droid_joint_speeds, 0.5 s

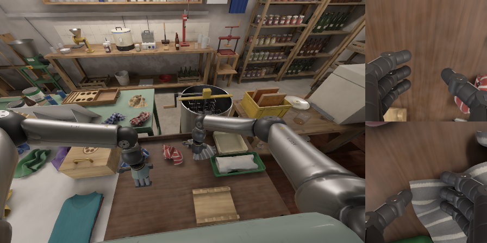R joints 69 24 -100 76 -68 -15 156, 526 -144 18, -1 -1 -100, 97 -25 0, 36, tips 0 -28 144, 23 27 147, 0 26 146, -23 26 147. L joints 89 36 -114 124 -69 -14 -5, 376 153 132, -1 0 -100, 100 0 -1, 40, tips 0 30 145, 23 -28 146, 0 -28 147, -23 -28 146. Torso joints 851. Base. Camera 134 -8 778, 68 -8 -73, -11 -99 0

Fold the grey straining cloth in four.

[0.00, 0.00, 0.00, -0.02, 0.00, 0.01, -0.02, 0.86, 0.000, 0.026, -0.005, 0.000, -0.016, -0.004, 0.000, -0.017, -0.004, 0.000, -0.016, -0.004, 0.00, 0.00, 0.00, 0.01, 0.00, 0.00, 0.01, 0.68, 0.000, 0.000, 0.000, 0.000, 0.000, 0.000, 0.000, 0.000, 0.000, 0.000, 0.000, 0.000, 0.000, 0.000, 0.000, 0.000]
